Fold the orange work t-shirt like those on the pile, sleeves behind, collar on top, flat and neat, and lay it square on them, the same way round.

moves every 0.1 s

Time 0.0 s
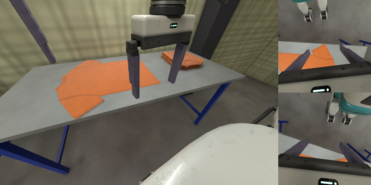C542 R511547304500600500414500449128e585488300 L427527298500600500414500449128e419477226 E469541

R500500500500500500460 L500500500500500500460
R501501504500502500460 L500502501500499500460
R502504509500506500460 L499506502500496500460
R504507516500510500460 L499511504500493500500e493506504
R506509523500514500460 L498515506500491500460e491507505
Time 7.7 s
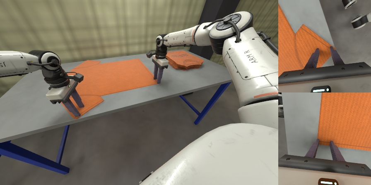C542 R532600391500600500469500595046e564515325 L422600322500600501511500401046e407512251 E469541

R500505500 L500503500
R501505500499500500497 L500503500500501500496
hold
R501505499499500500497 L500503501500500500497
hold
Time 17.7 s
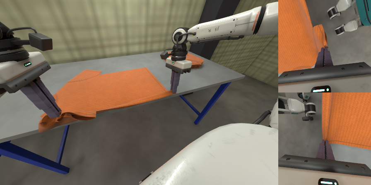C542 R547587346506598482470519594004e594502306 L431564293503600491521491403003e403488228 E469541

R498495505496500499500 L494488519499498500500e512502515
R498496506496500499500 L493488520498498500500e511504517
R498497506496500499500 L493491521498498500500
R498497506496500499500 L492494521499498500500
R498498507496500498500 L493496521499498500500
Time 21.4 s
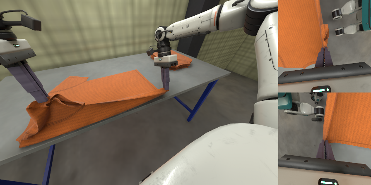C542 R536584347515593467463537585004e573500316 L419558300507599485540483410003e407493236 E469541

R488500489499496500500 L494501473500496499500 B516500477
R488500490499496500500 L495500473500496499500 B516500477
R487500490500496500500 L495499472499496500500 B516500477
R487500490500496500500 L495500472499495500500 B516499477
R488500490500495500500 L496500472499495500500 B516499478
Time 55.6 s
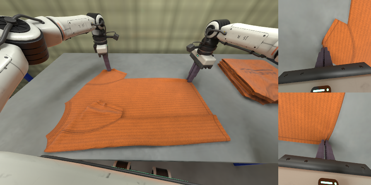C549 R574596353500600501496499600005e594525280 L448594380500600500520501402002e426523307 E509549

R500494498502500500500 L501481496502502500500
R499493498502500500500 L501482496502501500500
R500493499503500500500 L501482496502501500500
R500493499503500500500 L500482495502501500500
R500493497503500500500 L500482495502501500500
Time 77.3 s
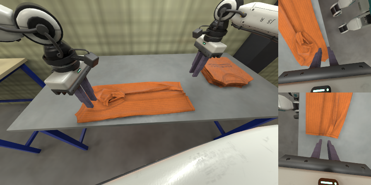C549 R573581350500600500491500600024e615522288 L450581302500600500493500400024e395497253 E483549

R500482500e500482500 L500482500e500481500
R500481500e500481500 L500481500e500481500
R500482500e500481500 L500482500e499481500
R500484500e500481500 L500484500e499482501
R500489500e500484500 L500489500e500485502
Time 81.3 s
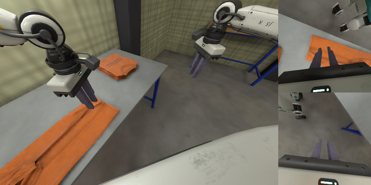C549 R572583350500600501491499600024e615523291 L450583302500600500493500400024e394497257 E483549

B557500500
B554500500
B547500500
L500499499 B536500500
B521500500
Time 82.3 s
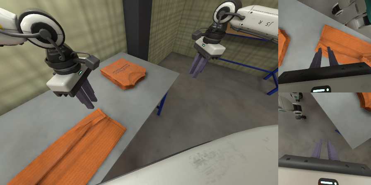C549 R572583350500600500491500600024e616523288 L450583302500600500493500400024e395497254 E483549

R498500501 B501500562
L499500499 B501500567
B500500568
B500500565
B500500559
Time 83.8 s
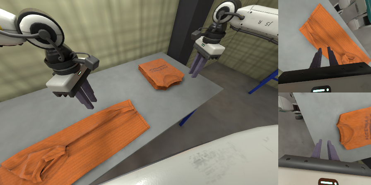C549 R571583350500600500493500600024e615522289 L448583301500600500496500400024e394498253 E483549

R471501498500509500500 L466505484500488500500
R464502498500512500500 L458507480500485500500
R462504498500513500500 L456509479500483500495e473506465
R461505497500512500500 L457511480499483500500e476508466
R460506497500512500500 L459511481499483500496e475517467
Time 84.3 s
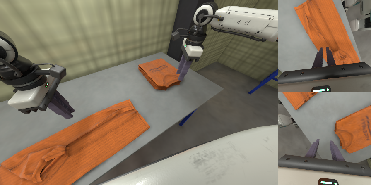C549 R553585349500600500514500599046e607519297 L426587292501600500524500403014e379501236 E483549

R460507497500513500500 L461512481500483501500e475525468
R460507497500513501500 L463513482500483501497e477529469
R460507497500513501500 L465513483499483500500e482528471
R459508496500513500500 L467514483499484500500e486527472
R458509496500513500500 L468515484499485501500e489524473
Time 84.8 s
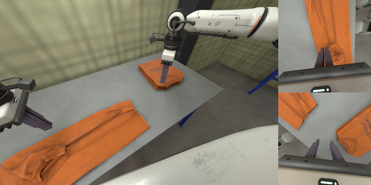C549 R532588347501600500536500593046e592517306 L408594283501600500551499414004e367517218 E483549

R457510496500514501500 L469515485499488500500
R455512495500514501500e466499513 L470516485499490499500
R453513494500514500500e462498512 L471518485498491499500e496520478
R452515494501514500500e460501511 L472520486498491499500e498519481
R454517495501514501500e461505509 L475521487498491499500
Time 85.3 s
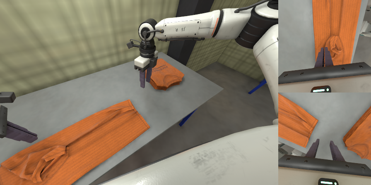C549 R507595345501600499559500580046e572516313 L391603274503600498568496427004e364528204 E483549

R457518495500515501500e463506506 L478523489498491499500
R461519494500515501500e464509505 L482525491499492499500
R465521494501513500500 L486528493499493499500
R471523495501511500500 L490534495499495500500
R476525495500509501500 L493539497
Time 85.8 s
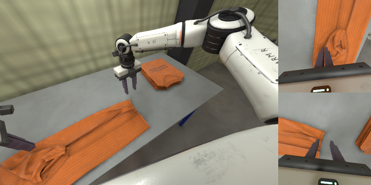C549 R484607341501600500580499560046e552522316 L381620269506600495579492439004e364532201 E483549

R483523497500507501500 L496536498e499510505
R489517498501505501500 L498527499e499510504
R494509498 L499514500e499506502
R499502499500500500500 L500504501501500500497
hold
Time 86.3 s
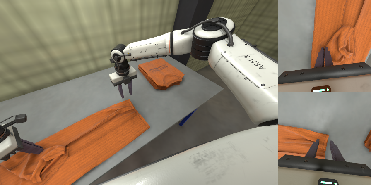C549 R479614340500600500584500554046e547526316 L379631269506600496579493439004e364536203 E483549

hold
L500500500500500500508
hold
hold
hold
L500501500
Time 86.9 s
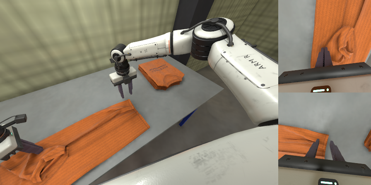C549 R479614340500600500584500554046e547526316 L379631269506600496579493439002e364536203 E483549

L500503500
L500503499
L501503500
L501503500
L500503500
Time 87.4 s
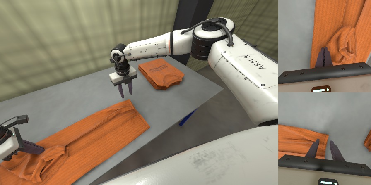C549 R479614340500600500584500554046e547526316 L379633269506600496579493439002e364536203 E483549

L500503500
L500503500
L500504500
L500504500
hold
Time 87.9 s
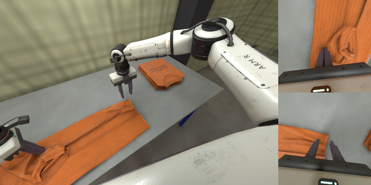C549 R479614340500600500584500554046e547526316 L379634269505600496579493439002e363536204 E483549

hold
hold
R499500500 L505503496500500500540
L510502492500500500540
L511502491500500499540
L508502492500500499540
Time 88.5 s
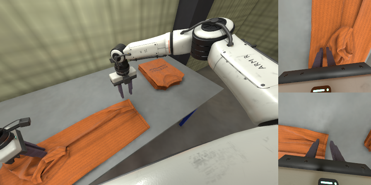C549 R479614340500600500584500554046e546526316 L383634266506600496579493439025e363536202 E483549

L504502495500500500530
hold
hold
hold
hold
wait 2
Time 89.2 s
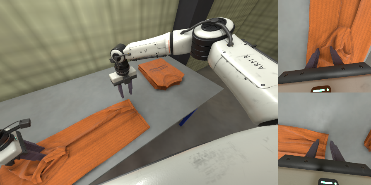C549 R479614340500600500584500554046e546526316 L384634265505600496579494439044e364536201 E483549

L505502496499500500540
L509502492499500500540
L509502492500500499521
L507502493500500499500
hold
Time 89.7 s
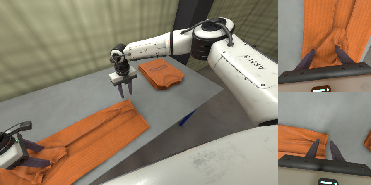C549 R479614340500600500584500554046e546526316 L387633263505600496579494439086e364537199 E483549

hold
hold
L506502494499500499540
L511501491499500499540
L510502491499500500521
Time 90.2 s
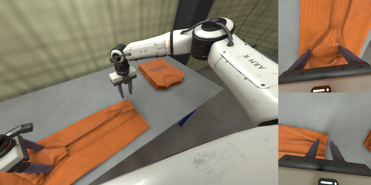C549 R479614340500600500584500554046e546526316 L390633261505600496579494439126e364537198 E483549

L507502494
L505502495
hold
hold
hold
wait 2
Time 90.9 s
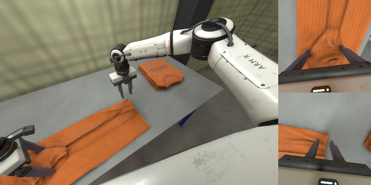C549 R479614340500600500584500554046e547526316 L392633259504600496579494438128e364537197 E483549

L501492498500498499500
L501482497501496500500
L500476497502493502500
L500476496502491503500
L500482495501488502500
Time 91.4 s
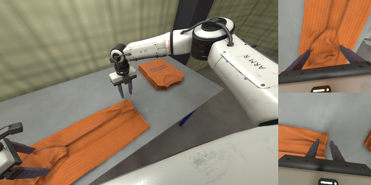C549 R479614340500600500584500554046e547526316 L392623257501600500586499448128e365538190 E483549

L499489495500486501500
L499495497499491500500
hold
hold
hold
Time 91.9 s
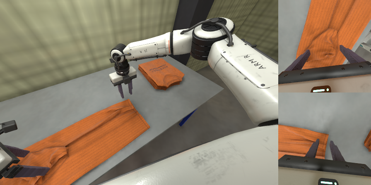C549 R479614340500600500584500554046e547526316 L392621256501600499591498458128e366538188 E483549

L500497498500493501495
L500494495501486501500
L499493493501484501500
L499494493500484500500
L499496493499485500500
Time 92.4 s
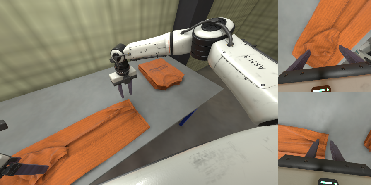C549 R479614340500600500584500554046e547526316 L391618253500600500598500483123e367539184 E483549

L499497493499484500495
L499497493500484500500
L499498493500484500495
L499499494500484500500
L500499495500484500495
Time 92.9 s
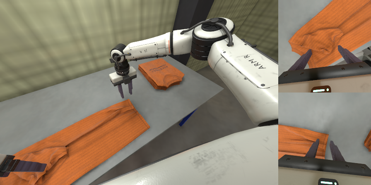C549 R479614340500600500584500554046e547526316 L391617250500600500599500514107e368540179 E483549

L500500495500484500500
L500500496500485500495
L500500497500485500500
L500501496500484500495
L501502496500484500500
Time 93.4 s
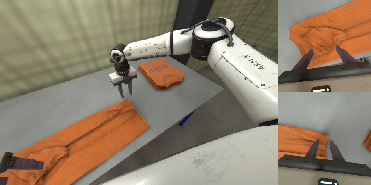C549 R479614340500600500584500554046e547526316 L391617247500600500590500543098e369540176 E483549

L501502497500484500495
L500502497500484500500
L500503497500485500495
L500503498500488500500
L500502499500491500495
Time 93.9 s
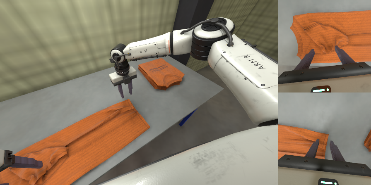C549 R479614340500600500584500554046e547526316 L391618246500600500575500566082e370540175 E483549

L500501499
L500500499500499500495
L500500500
L500500500499500500495
hold
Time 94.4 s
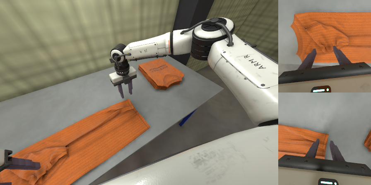C549 R479614340500600500584500554046e547526316 L391618246500600500574500568073e370540175 E483549

L500500500500500500495
hold
L500500500500500500495
hold
L500500500500500500495
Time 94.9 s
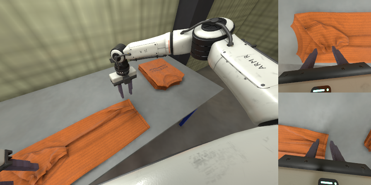C549 R479614340500600500584500554046e547526316 L391618246500600500574500568057e370540175 E483549

hold
L500500500500500500495
hold
L500500500500500500495
hold
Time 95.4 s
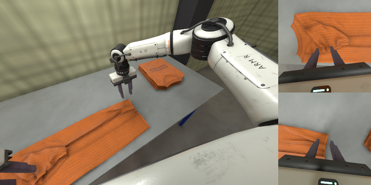C549 R479614340500600500584500554046e547526316 L391618246500600500574500568048e370540175 E483549

L500500500500500500495
hold
L500500500500500500495
hold
L500500500500500500495
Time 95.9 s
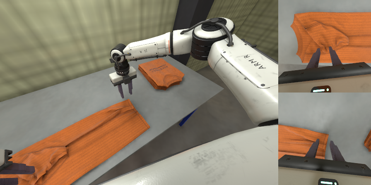C549 R479614340500600500584500554046e547526316 L391618246500600500574500568032e370540175 E483549

hold
L500500500500500500495
hold
L500500500500500500495
hold
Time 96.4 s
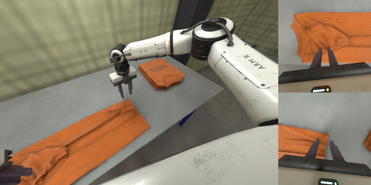C549 R479614340500600500584500554046e547526316 L391618246500600500574500568023e370540175 E483549

L500500500500500500495
hold
L500500500500500500495
hold
L500500500500500500496
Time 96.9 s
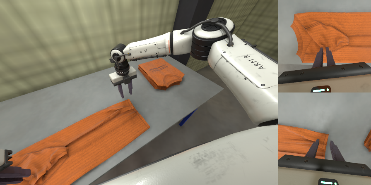C549 R479614340500600500584500554046e547526316 L391618246500600500574500568007e370540175 E483549

hold
L500500500500500500497
hold
L500501500
L501504499
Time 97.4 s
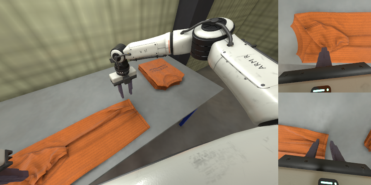C549 R479614340500600500584500554046e547526316 L391619246500600500574500568000e370540175 E483549

L501509498
L502515496
L502520495
L502522495
L502521495
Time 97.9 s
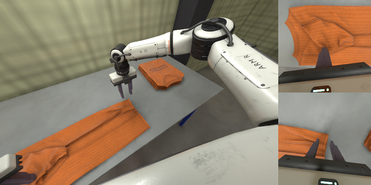C549 R479614340500600500584500554046e547526316 L392628244500600499574500568000e370539175 E483549

L502517495501500500500
L501512497
L501507498
hold
hold
hold
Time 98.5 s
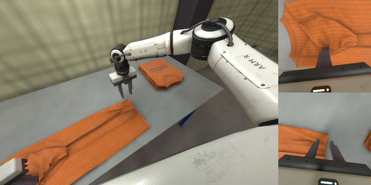C549 R479614340500600500584500554046e547526316 L392633242500600500574500568000e370539175 E483549

L500500500500500500540
L500500500500500500540
L500500500500500500540
L500500500500500500540
L500500500500500500540
L500500500500500500532
hold
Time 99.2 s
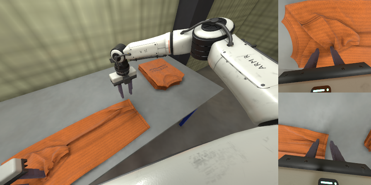C549 R479614340500600500584500554046e547526316 L392633242500600500574500568047e370539175 E483549

hold
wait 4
R500501500500500500503 L500490502500501500500e503504497
L500478504500502500500
R500502500500500501500 L502472509500502500500
R500503500 L506472513499502500500
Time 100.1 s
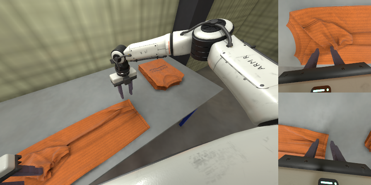C549 R479615340500600500584500554049e547526316 L393624245500600500575500566047e370541174 E483549

L513475522499502500500
R500501500 L521479529499502500500
R499501500 L528483535500502500500
R500502500 L532487539500502500500
L534490539
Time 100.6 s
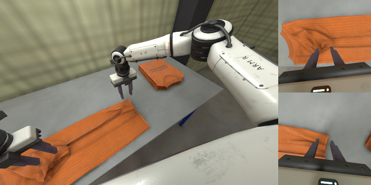C549 R479616340500600500584500554049e547527316 L407614263499600499578501563047e364535200 E483549

R500501500 L536493537500502499500
R499501500 L536495533e508486558
R499502500 L536497528501502499500
L538497524
R500501499 L541498519500502500500
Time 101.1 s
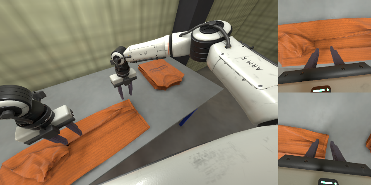C549 R478617340500600500584500554049e546527316 L428611279500600499580501561047e369528232 E483549

R500501499 L543499517
R500502500 L545499516501502499500e526493544
R500502500 L546499514e528494541
R500501499 L545499513501501499500
R499502499 L545500512500502499500
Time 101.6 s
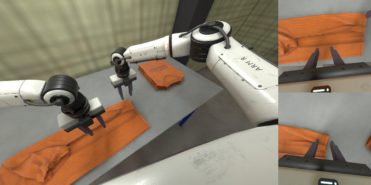C549 R478617340500600500584500554049e546527316 L450611286500600500581501558047e384526256 E483549

R499503499 L545501511
L545502510
R500502499 L546503508501501500500
R500503499 L546505507501502500500
R499503499500499500500 L546507506
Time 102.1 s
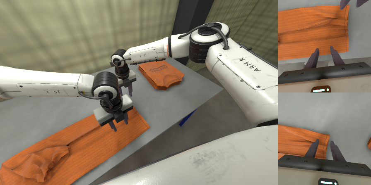C549 R478619339500600500584500554049e546528316 L478613291499600499583501556047e405528273 E483549

R499503499 L546508506500501499500e541505519
R499504499 L544509507
R499505498 L541512508501501499500
R499506498 L538515508501501499500
R499506498 L529516508
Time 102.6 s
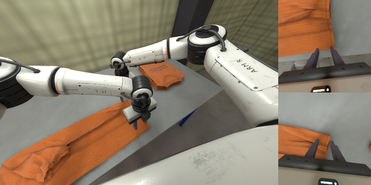C549 R477621338500600500584500555049e545529316 L499619294499600499584501555047e428533281 E483549

R500505498 L520516506
R500503499 L509510503
L502503501
hold
hold
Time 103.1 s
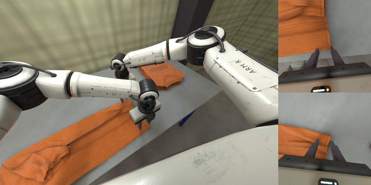C549 R477623338500600500584500555049e545530316 L505623296500600500584500555047e433536282 E483549

R499503500 L499503500
R499507500 L499507500
R498512501 L498511500
R497515501500499500500 L498513500
R497516500 L497515500
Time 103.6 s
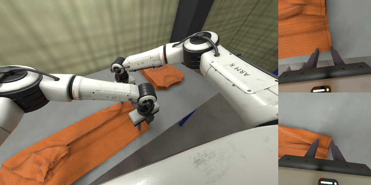C549 R476628338500600500583500555049e543533316 L504628296500600500584500555047e433538282 E483549

R498515500 L497515500
R498512501501500500500 L498512500
R498508501 L499508500
R499504500 L499504501
R500502500500500500497
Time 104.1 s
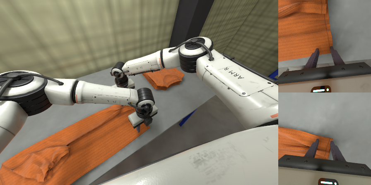C549 R475633338500600500583500555049e541537316 L503633296500600500584500555047e433541282 E483549

R500500500500500500496 L500500500
R500500500500500500509
hold
hold
hold
hold
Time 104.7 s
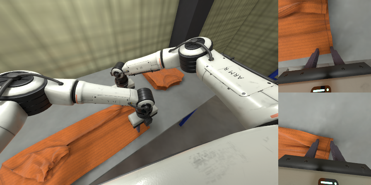C549 R475633338500600500583500555048e541537316 L503633296500600500584500555047e433542282 E483549

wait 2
L500501500
R500502500 L500502500
L500504500
R500502500 L500504500
R500502500 L500504500
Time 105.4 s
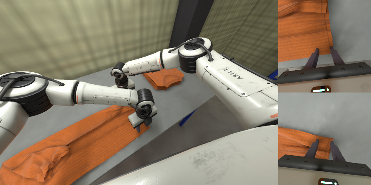C549 R475634339500600500583500555048e541537316 L503634296500600500584500555048e433542282 E483549

R500502500 L500504500
R500502500 L500504500
R500502500
R500503500
hold
